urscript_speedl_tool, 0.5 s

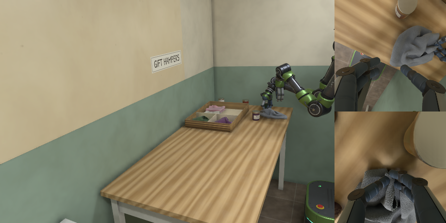R 764 698 2106, -8 100 -3, 93 8 36, 0, tips 0 -9 144, 12 6 147, -12 10 146. L 774 544 1890, 0 100 5, 11 -5 99, 40, tips 0 29 145, 12 -28 146, -12 -28 146. Base. Camera 1500, -2 29 96, 100 8 0

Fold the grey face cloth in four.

speedl(in_tool([-0.001, -0.002, -0.033, 0.00, 0.00, 0.00]), a=5) # right
rq_move(255) # right
set_thumb([0.000, 0.000, 0.000]) # right
set_index([0.000, 0.000, 0.000]) # right
set_middle([0.000, 0.000, 0.000]) # right
speedl(in_tool([0.000, 0.000, 0.000, 0.00, 0.00, 0.00]), a=5) # left
rq_move(174) # left
set_thumb([0.000, 0.000, 0.000]) # left
set_index([0.000, 0.000, 0.000]) # left
set_middle([0.000, 0.000, 0.000]) # left
set_base([0.000, 0.000, 0.000])
